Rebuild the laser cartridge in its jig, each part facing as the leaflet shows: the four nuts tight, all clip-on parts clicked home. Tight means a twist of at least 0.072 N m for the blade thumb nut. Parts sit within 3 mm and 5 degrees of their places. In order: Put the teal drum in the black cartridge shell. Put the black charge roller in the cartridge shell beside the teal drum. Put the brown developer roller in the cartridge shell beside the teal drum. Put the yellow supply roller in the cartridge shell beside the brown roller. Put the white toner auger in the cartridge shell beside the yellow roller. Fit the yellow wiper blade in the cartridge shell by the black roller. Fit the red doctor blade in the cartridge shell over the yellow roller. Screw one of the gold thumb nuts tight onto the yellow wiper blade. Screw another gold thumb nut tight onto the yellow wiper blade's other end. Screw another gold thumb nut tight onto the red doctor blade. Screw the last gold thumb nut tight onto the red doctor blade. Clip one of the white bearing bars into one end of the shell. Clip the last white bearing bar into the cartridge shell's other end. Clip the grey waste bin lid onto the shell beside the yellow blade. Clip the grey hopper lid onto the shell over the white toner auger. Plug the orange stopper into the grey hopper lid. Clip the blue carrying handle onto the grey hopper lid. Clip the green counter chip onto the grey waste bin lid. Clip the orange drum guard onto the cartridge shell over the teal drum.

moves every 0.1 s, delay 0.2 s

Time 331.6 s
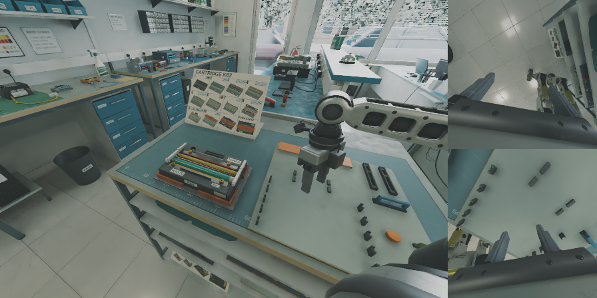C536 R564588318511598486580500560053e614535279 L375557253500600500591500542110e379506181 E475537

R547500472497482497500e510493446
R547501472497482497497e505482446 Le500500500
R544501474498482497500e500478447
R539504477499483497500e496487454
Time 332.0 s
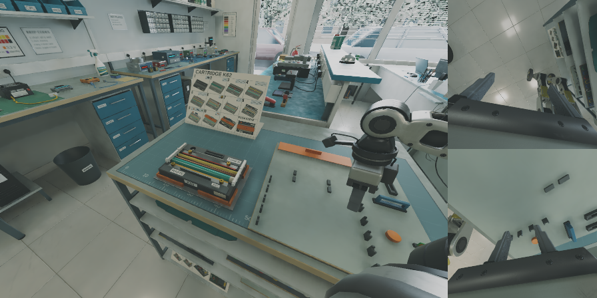C536 R582588307517598486564500577046e618534254 L375557253500600500591500542110e379506181 E475537

R533508481499486497500
R524513487499491498500
R514517492499496499500
R507515496500499500497
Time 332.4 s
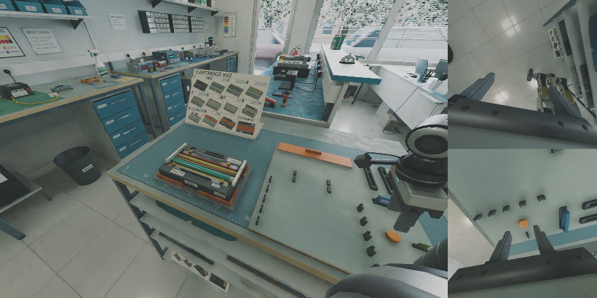C536 R598591297523597489545500589046e616530238 L375557253500600500591500542110e378506181 E475537

hold
hold
hold
hold
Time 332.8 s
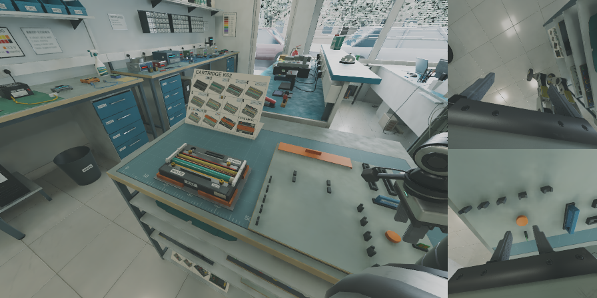C536 R601596296523597489543500590043e616529236 L375557253500600500591500542110e378506181 E475537

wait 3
R500507501e500507502
R501514501
R501516500
R501515500
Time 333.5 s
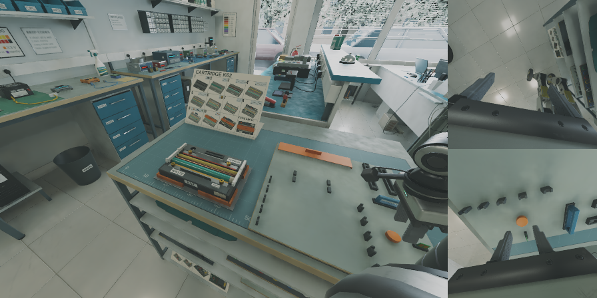C536 R601596296523597489543500590043e616530237 L375556253500600500591500542110e379505181 E475537

R500515500
R500512501
R500507500500499500500
hold
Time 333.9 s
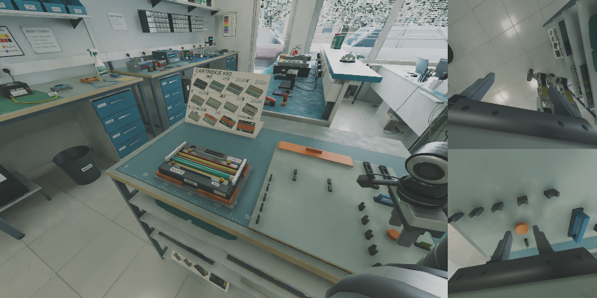C536 R601603296523597489543500590043e616529239 L375555253500600500591500542110e379505181 E475537

hold
hold
R500500500500500500460
R500500500500500500460
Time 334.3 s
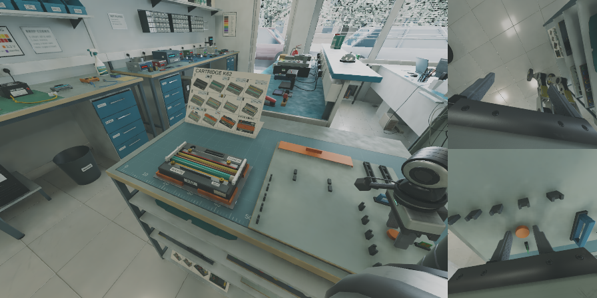C536 R601604296523597489542500591043e616529239 L375556253500600500591500542110e379505181 E475537

R500500500500500500460
hold
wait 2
R500488500
R498475501e499500494
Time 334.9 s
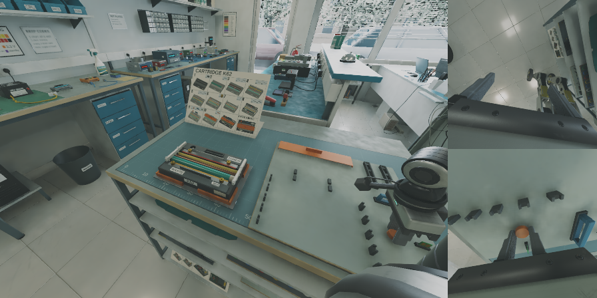C536 R601604296523597489542500591026e616529239 L375556253500600500591500542110e379505181 E475537

R492469505e500502502
R484469510500499500500e502502514
R474476516499492500500e505504526
R466485521500486500500
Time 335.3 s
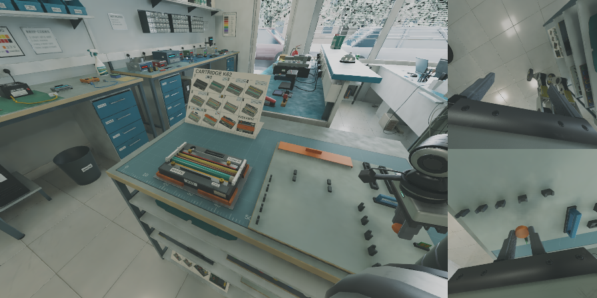C535 R599593297523597489542500591026e616529240 L375556253500600500591500542110e379505182 E475537

R459494525500484500500
R455499527500484500500
R453500529500484500500
R453500529500485500500
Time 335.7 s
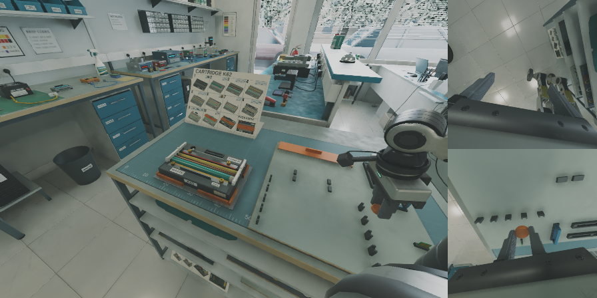C536 R583588307526597494523500597026e618531260 L375556253500600500591500542110e379505181 E475537

R453501528500485500500
R453501528500485500500
R454500528500484501500
R454500528500484501500
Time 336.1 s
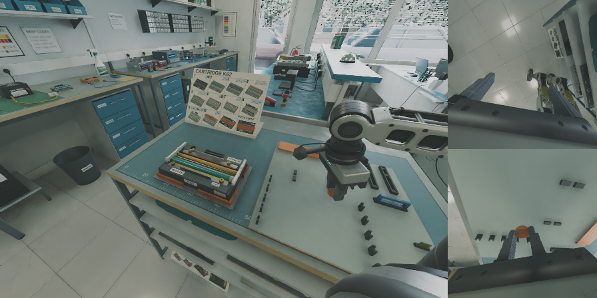C536 R563588319527596500500500600026e610534288 L375556253500600500591500542110e379505181 E475537

R453501528500485500500
R453501528501485500500e462502542
R453500529501485501500e463501535
R453499529501484501500e461502531
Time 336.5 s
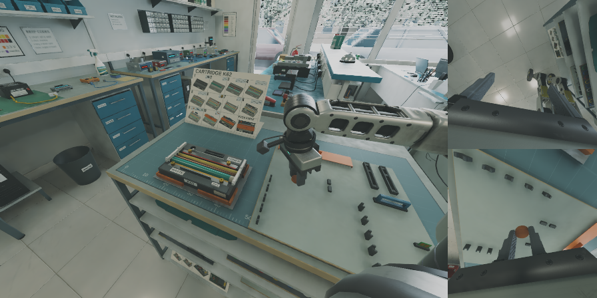C536 R542588332526596505477501597026e594537308 L375556253500600500591500542110e379505181 E475537

R453501528500484500500
R453501528500485500500
R453501528500485501500
R453500528501484501500
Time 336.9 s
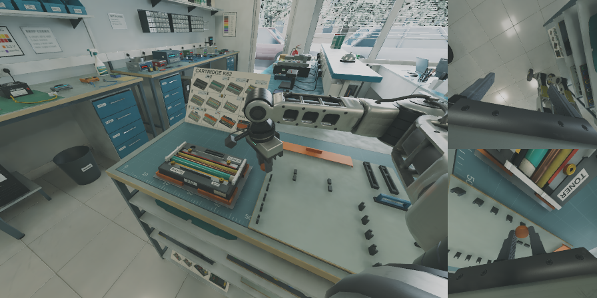C536 R522588344524596511455501589026e576537321 L375555253500600500591500542110e379505181 E475537

R454500529501484501500
R453500529501485501500
R453500529501485500500
R453501528501484500500e453494505
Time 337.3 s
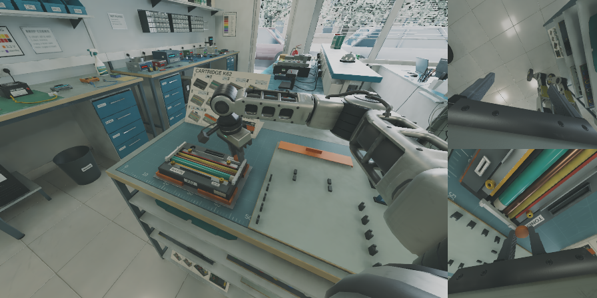C536 R501588356520597516435501576026e557538327 L375556253500600500591500542110e379505181 E475537

R453501528500484501500
R454500529500485501500
R456500527501486501500
R460500525501486501500
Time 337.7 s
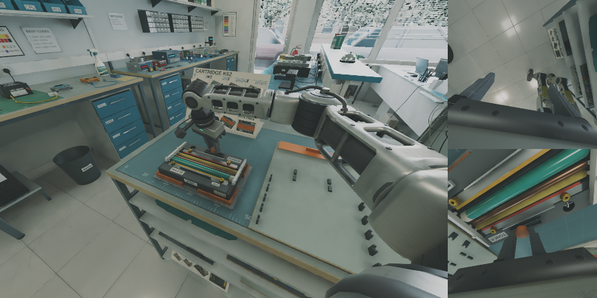C536 R481589368516597520420501559026e534536328 L375556253500600500591500542110e379505181 E475537

R469500520501489500500
R478500514501493500500
R489500508501496501500
hold
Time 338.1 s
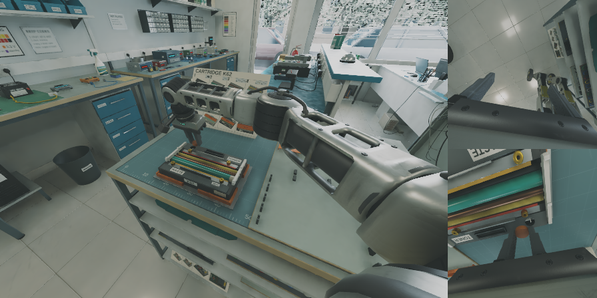C536 R465589377513597522410501544026e515536323 L375556253500600500591500542110e379505181 E475537

hold
hold
hold
hold
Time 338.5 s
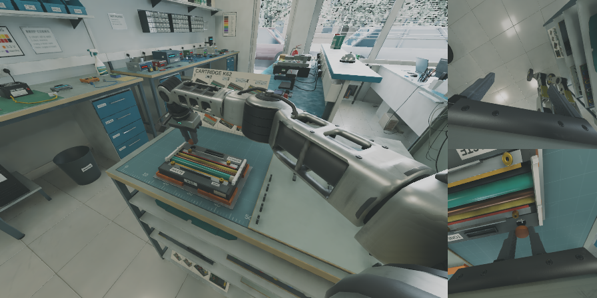C536 R463589379511597523409500542026e515536323 L375556253500600500591500542110e379505181 E475537

hold
R500505500
R500510500
R500511500
R500509500
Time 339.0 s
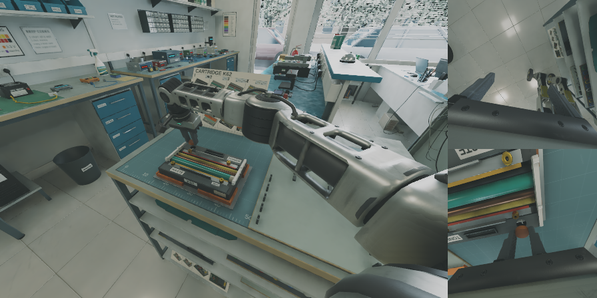C536 R463591379511597523409500542026e515537322 L375556253500600500591500542110e379505181 E475537

R500508500
R500508500
R500506500
hold
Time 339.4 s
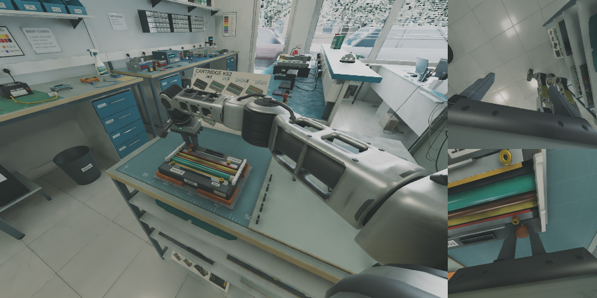C536 R463595379511597523409500542026e514539322 L375556253500600500591500542110e379505181 E475537

hold
R500505501
R501508501
R501512501
R501514501
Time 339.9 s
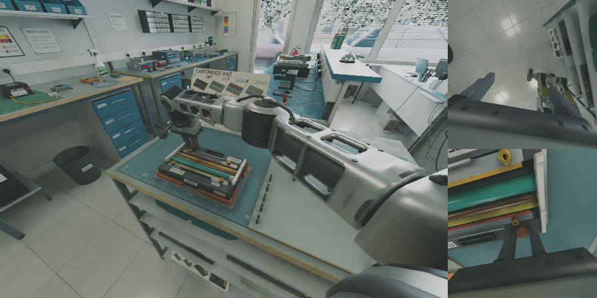C535 R463595379511597524409500542026e514539322 L375556253500600500591500542110e379505182 E475537

R501515501
R502514502
hold
hold
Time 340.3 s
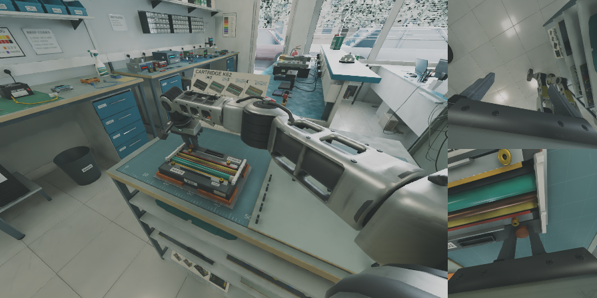C535 R463595380511596524409500542026e514540323 L375556253500600500591500542110e379505182 E475537

R501506501
R501500500
R501499500
hold
hold
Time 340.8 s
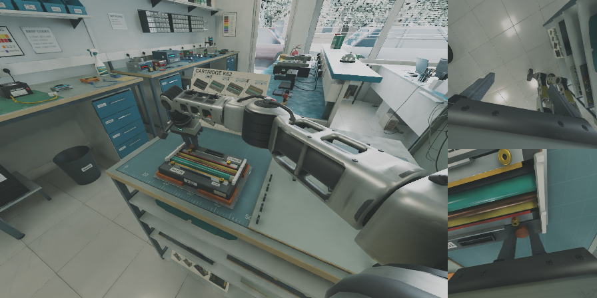C536 R463595379511597523409500542026e515539322 L375556253500600500591500542110e379505181 E475537

hold
R501499500500501499510
R501499500500501499509
R500499500500500500500
hold
